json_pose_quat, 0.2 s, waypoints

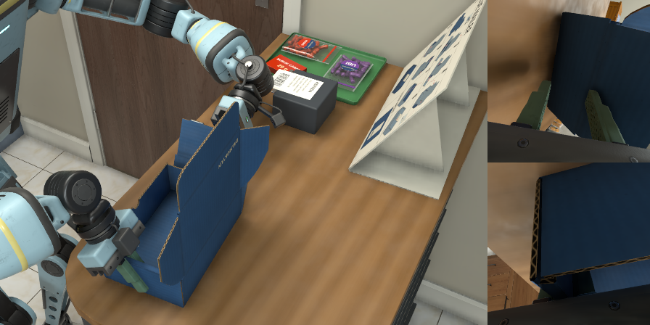R 529 -169 28, 51 -2 -86, 5 100 1, 9. L 540 131 59, -6 -91 -41, -5 -40 91, 44. Base. Camera 933 -725 923, -27 68 -68, 93 36 0
{"right": {"position": [0.529, -0.169, 0.028], "rotation": [0.263, 0.026, 0.964, -0.001], "gripper": 0.009}, "left": {"position": [0.540, 0.131, 0.059], "rotation": [0.545, 0.837, -0.038, -0.012], "gripper": 0.044}, "base": [0.000, 0.000, 0.000]}

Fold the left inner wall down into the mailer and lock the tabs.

{"right": {"position": [0.529, -0.169, 0.022], "rotation": [0.263, 0.024, 0.964, 0.002], "gripper": 0.004}, "left": {"position": [0.542, 0.137, 0.058], "rotation": [0.545, 0.838, -0.032, -0.021]}}
